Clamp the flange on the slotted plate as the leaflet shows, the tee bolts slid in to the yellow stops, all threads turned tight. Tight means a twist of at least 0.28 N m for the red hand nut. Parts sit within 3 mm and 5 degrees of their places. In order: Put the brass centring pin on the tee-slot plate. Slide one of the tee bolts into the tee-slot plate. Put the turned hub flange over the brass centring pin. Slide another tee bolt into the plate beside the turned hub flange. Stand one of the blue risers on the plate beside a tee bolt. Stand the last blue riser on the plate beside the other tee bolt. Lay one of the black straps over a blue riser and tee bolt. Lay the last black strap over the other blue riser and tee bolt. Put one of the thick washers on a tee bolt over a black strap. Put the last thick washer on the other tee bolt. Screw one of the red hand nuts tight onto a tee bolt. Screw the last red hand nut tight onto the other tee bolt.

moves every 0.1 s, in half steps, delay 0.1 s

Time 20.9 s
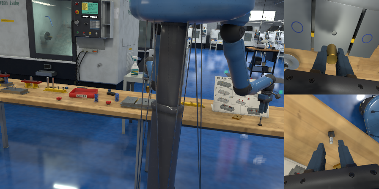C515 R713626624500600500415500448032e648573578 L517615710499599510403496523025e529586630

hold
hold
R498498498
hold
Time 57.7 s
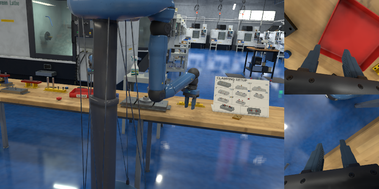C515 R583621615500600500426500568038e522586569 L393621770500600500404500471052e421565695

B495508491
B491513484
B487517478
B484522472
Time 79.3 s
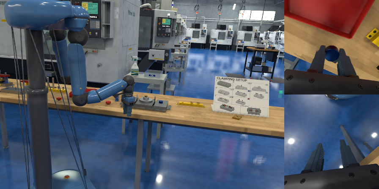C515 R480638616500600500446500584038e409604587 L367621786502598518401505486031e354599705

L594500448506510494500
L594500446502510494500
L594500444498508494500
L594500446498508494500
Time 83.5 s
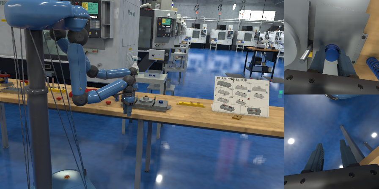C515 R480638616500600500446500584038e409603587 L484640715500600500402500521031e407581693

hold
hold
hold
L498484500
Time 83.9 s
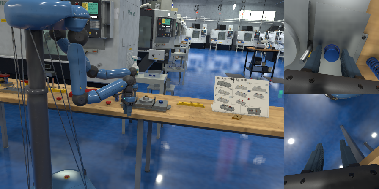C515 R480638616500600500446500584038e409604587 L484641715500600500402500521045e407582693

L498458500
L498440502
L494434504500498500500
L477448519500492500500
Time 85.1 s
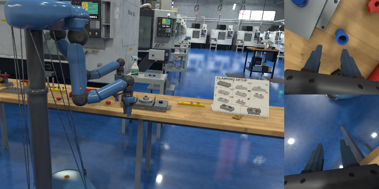C515 R480638616500600500446500584038e409604587 L453626740501600500401501483045e386593701

L417500570506468494500
L415502572504470496500
L415502570502470498500
L415500570502470500500
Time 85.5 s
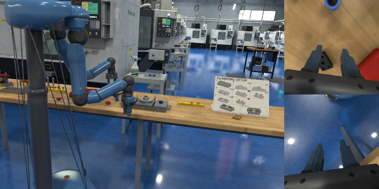C515 R480638616500600500446500584038e409604587 L437626754505600504407506463045e378595702

L415502570500470502500
L415502570500470500500
L415500570502470500500
L415500570500470502500
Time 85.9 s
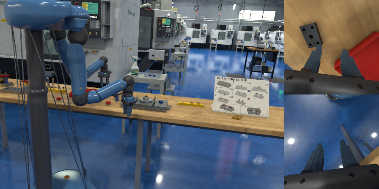C515 R480638616500600500446500584038e409604587 L418627770504600505418506443045e371596706

L415500568494470504500
L413502568492468504500
L415500568492468504500
L415500568494470504500
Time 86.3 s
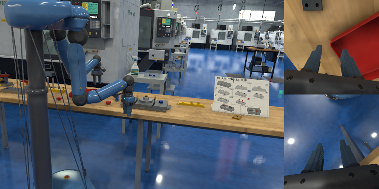C515 R480638616500600500446500584038e409604587 L399627785502600502434503425045e367594715

L415500568498470502500
L415504568500470500500
L415510568502470500500
L419524566502472502500
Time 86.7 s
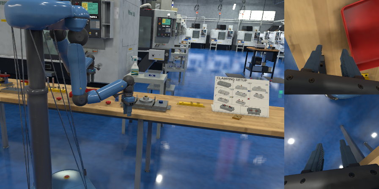C515 R480638616500600500446500584038e409604587 L380628800500600499453499412045e361589725

L427542561500474502500
L440550551500478500500
L458546536502484500500
L477532519502492502500
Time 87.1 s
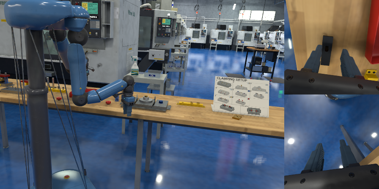C515 R480638616500600500446500584038e409604587 L364636813500600499472499404045e356583735

L492512506
L500500500502500500500
hold
L500500500
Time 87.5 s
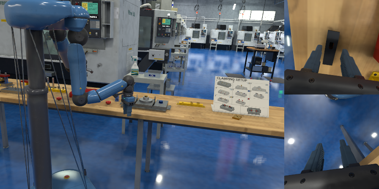C515 R480638616500600500446500584038e409604587 L361640816500600500476500403045e354582736

L498512502500500500506
L496530504
L496540502
L498540500
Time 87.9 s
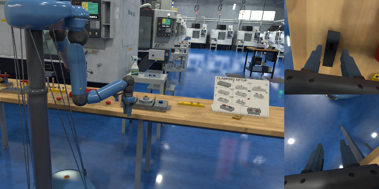C515 R480638616500600500446500584038e409604587 L360643816500600500476500403045e354581737

L500530500
hold
hold
hold
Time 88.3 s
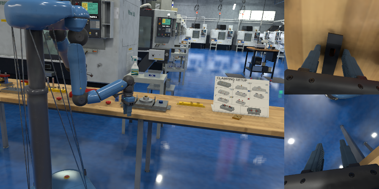C515 R480638616500600500446500584038e409604587 L360649817500600500476500403051e354580738

hold
L500500498500500500469
hold
L500500500
hold
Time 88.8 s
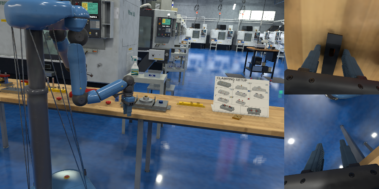C515 R480638616500600500446500584038e409604587 L360650816500600500476500403038e354581738

hold
hold
L504486496
L514466489
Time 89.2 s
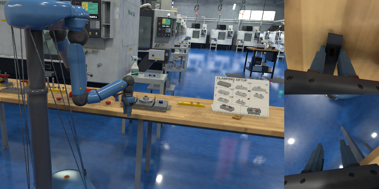C515 R480638616500600500446500584038e409604587 L360650817500600500476500403030e354581738

L529442479
L544424462
L554418452
L560420447
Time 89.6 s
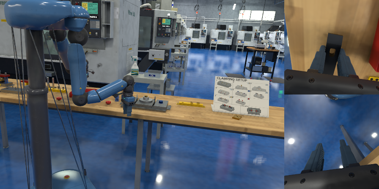C515 R480638616500600500446500584038e409604587 L367636810500600500476500403030e358586730

L566430445504500500500
L573446443510498498500
L581464438512498495500
L585480434512500493500
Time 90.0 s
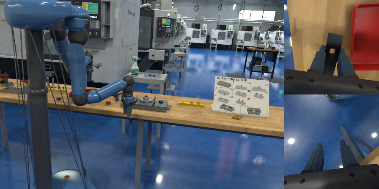C515 R480638616500600500446500584038e409604587 L382623798501600505476505403030e363591721

L587490430510500494500
L585496430506500494500
L585498430504500494500
L585500430
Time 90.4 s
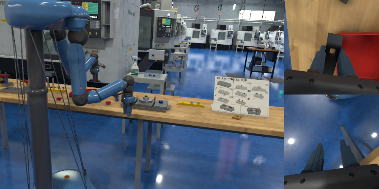C515 R480638616500600500446500584038e409604587 L401621783505599512477513404030e366596709

L585500430498500496500
L587498430
L585498428498500496500
L585498428498500496500
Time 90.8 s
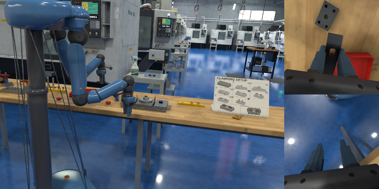C515 R480638616500600500446500584038e409604587 L418622769507599511477513403030e370597705

L585498428496500496500
L585496430496500496500
L583498430496500496500
L585498428
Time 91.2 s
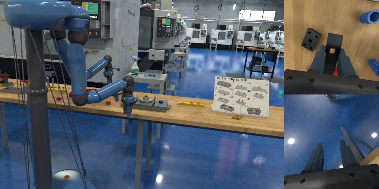C515 R480638616500600500446500584038e409604587 L437622753510599509478511403030e376596700

L585498428496500498500
L583498428494500502500
L581496428492500506500
L579496428491500512500
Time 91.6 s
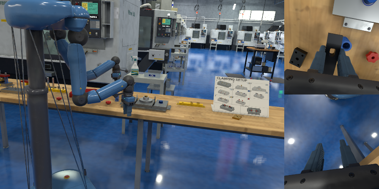C515 R480638616500600500446500584038e409604587 L455622738510599506478508403030e385594697

L579498428493500512500
L583498428494500510500
L581496428496500506500
L581494428
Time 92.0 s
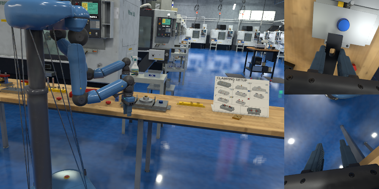C515 R480638616500600500446500584038e409604587 L473622722501600501478501403030e401586695

L573500439500498500500
L558506451
L535508470
hold
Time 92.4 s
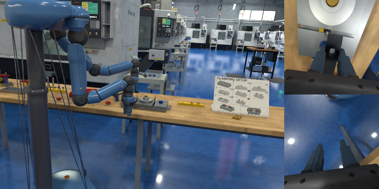C515 R480638616500600500446500584038e409604587 L489623708499600500479500402030e413577691

L500498500
hold
hold
L509502516
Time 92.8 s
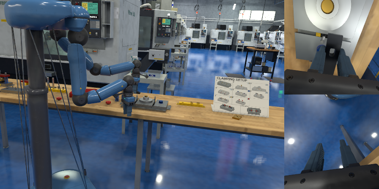C515 R480638616500600500446500584038e409604587 L491623707500600500479500402030e414576690

L517506531
L515508531
L509512522
L504512510
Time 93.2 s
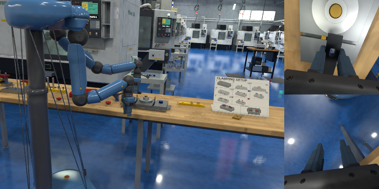C515 R480638616500600500446500584038e409604587 L494625711499600500479500402030e416573693

L500512502
L500514498
L500520498
L500522500
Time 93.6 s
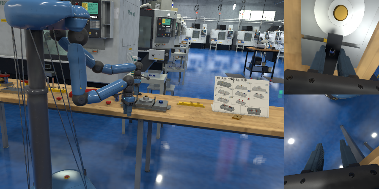C515 R480638616500600500446500584038e409604587 L494629713500600500479500402030e417572694

L500524500
L498524500
L498520500
hold
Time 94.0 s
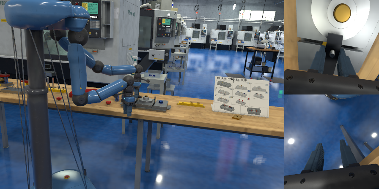C515 R480638616500600500446500584038e409604587 L495635713500600500479500402030e417572694

hold
L500500500500500500520
hold
hold
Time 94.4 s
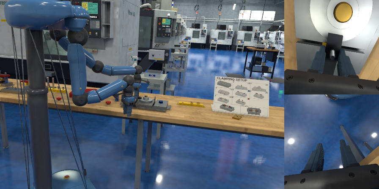C515 R480638616500600500446500584038e409604587 L494636713500600500479500402030e417571694

hold
hold
hold
L498496498
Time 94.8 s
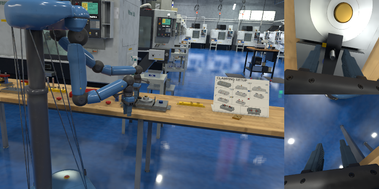C515 R480638616500600500446500584038e409604587 L494636713500600500479500402050e417571694

L500472498
L498450502
L484452511
L467466524
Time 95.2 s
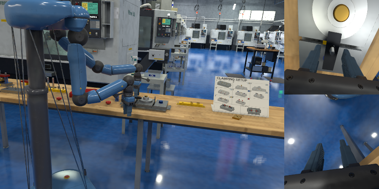C515 R480638616500600500446500584038e409604587 L494630713500600500479500402050e417572694

L444482545
L425496559
L413502566
L411502568
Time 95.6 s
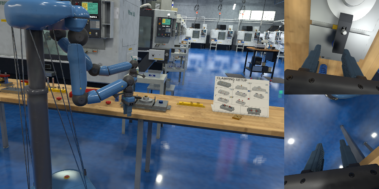C515 R480638616500600500446500584038e409604587 L483626721500600500479500402050e408580697

L413502568
L413502566
L413502566
L413502568
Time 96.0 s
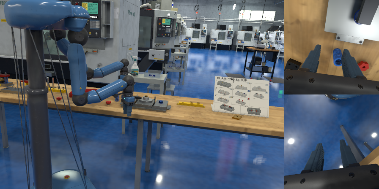C515 R480638616500600500446500584038e409604587 L464626737500600500479500402050e395588701

L413500570504500498500
L415500570506500494500
L415502568506500494500
L415500568506500496500
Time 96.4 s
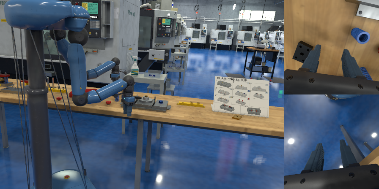C515 R480638616500600500446500584038e409604587 L445626752503600502479502402050e383593704

L415500568506500498500
L413502568504500502500
L413502568
L413500568
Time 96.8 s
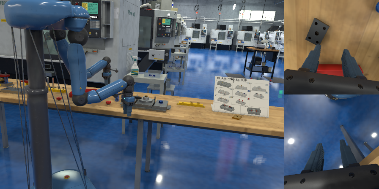C515 R480638616500600500446500584038e409604587 L423627769505600505478506403050e373595708

L413500568498500504500
L413500566496500506500
L413500564494500506500
L413500564492500504500
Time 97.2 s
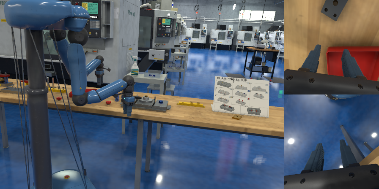C515 R480638616500600500446500584038e409604587 L406627782502600503478504402050e369594713

L413500566
L413500568500500502500
L413500568
L413500568
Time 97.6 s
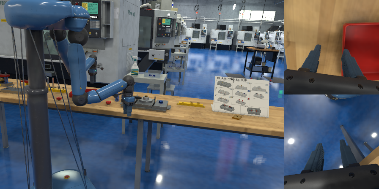C515 R480638616500600500446500584038e409604587 L387627797500600500478500402050e364590723

L413500568
L417502564
L434510551
L454516536
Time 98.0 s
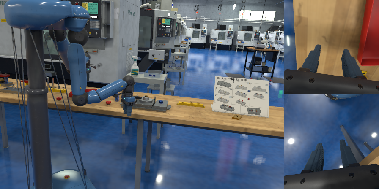C515 R480638616500600500446500584038e409604587 L368628812500600500478500402050e357583734

L477512519
hold
L502498498
hold
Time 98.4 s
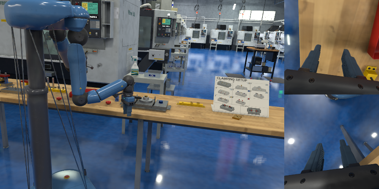C515 R480638616500600500446500584038e409604587 L361630817500600500478500402050e355581738

B499501501
B495504507
B487510519
B478516533
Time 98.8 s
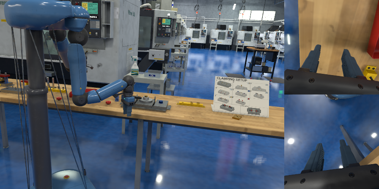C515 R479638617500600500446500584038e409604588 L359630816500600500479500402050e353581737

B471522543
B467525548
B466525549
B469523546
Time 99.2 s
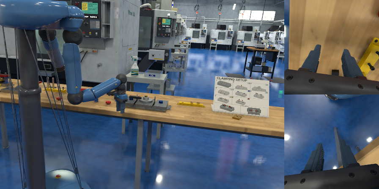C515 R464638632500600500436500577038e398604594 L321630816500600500491500400050e324581736

B474519539
B482514529
B491507516
hold
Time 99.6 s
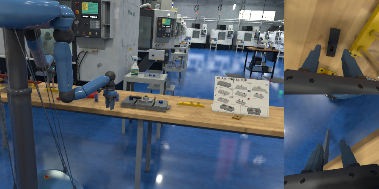C515 R446638645501600500427501568038e386604599 L282630810501600500503500400050e296581731

hold
hold
hold
hold
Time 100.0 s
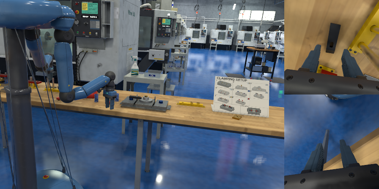C515 R447638646500600500426500568038e386604600 L281630810500600500504500400050e295581731

hold
L496518498 B500500500
L498536498
L498548498
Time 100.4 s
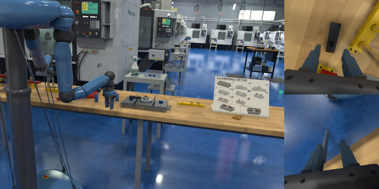C515 R446638646500600500426500568038e386604600 L280632809500600500504500400050e294581731

L496550498
L494550498
L494546498
L496538500
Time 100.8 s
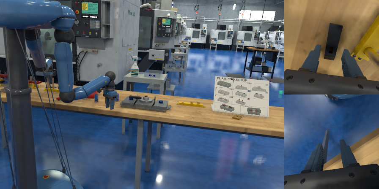C515 R447638646500600500426500568038e386604600 L280643809500600500504500400050e294581730

L498530500
L500516500
hold
hold
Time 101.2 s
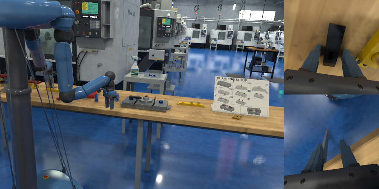C515 R447638646500600500426500568038e386604600 L279649809500600500504500400050e294581731

L500500500
L500500500
hold
hold
hold
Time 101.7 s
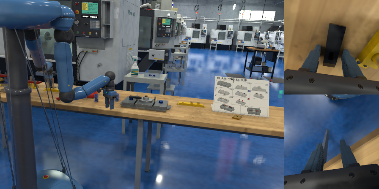C515 R447638646500600500426500568038e386604600 L279649809500600500504500400050e294581731

L502498500
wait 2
L500500500
hold
R500500500500500500496 L500500500500500498469
hold
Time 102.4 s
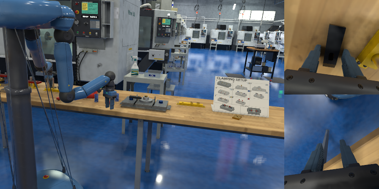C515 R447638646500600500426500568038e386604600 L280649809500600500504500400050e294581731

L500498500500500500500
hold
L500500500
hold
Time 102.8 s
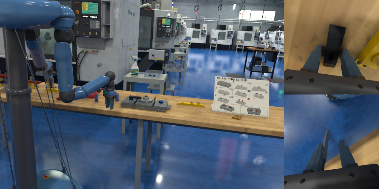C515 R447638646500600500426500568034e386604600 L280649809500600500504500400039e294581731

hold
hold
R508490506502508496500 L506488500498500500500
R521472517508520492500 L516468501496500498500
